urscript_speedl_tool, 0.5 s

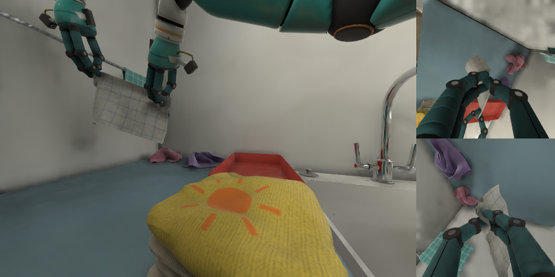R -133 -91 397, -32 76 56, -42 42 -81, 0, tips 0 -5 146, 12 2 146, -12 4 147. L -321 -170 398, 5 94 34, 5 -34 94, 0, tips 0 4 145, 12 -2 146, -12 0 145. Base. Head -3 3. Camera 157, 0 5 100, 100 0 0

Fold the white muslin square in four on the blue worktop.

speedl(in_tool([0.016, -0.018, -0.032, -0.22, 0.16, -0.33]), a=5) # right
rq_move(255) # right
set_thumb([0.000, 0.000, 0.000]) # right
set_index([0.000, 0.000, 0.000]) # right
set_middle([0.000, 0.000, 0.000]) # right
speedl(in_tool([-0.005, -0.020, 0.055, -0.03, -0.17, -0.02]), a=5) # left
rq_move(255) # left
set_thumb([0.000, 0.000, 0.000]) # left
set_index([0.000, 0.000, 0.000]) # left
set_middle([0.000, 0.000, 0.000]) # left
set_base([0.000, 0.000, 0.000])
set_head([0.00, 0.00])
